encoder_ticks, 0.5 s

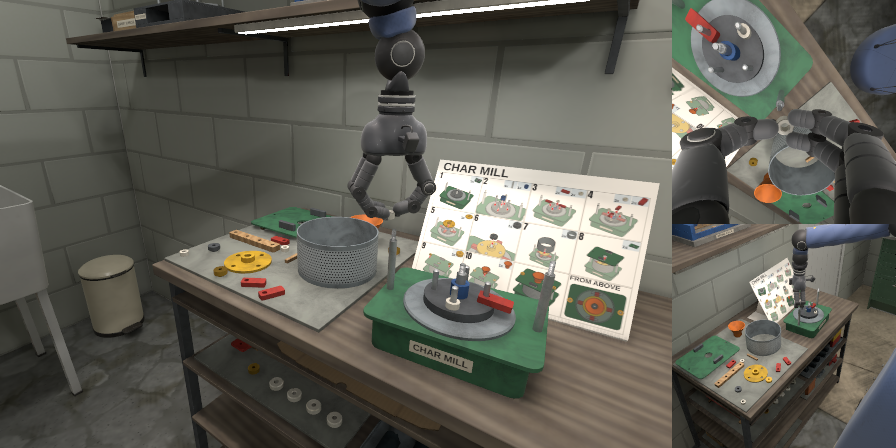R joints 112 41 -120 91 -74 16 -9, 841 -336 214, 1 1 -100, -84 54 0, 9, tips 0 -18 158, 15 14 160, -15 14 160. Torso joints 735. Base. Camera 351 -758 433, 61 71 -35, 76 -65 1
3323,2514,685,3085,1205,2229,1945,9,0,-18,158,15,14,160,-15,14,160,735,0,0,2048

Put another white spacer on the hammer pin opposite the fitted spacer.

3276,2517,684,2940,1200,2245,2083,0,0,-15,157,15,10,158,-15,10,158,734,0,0,2048
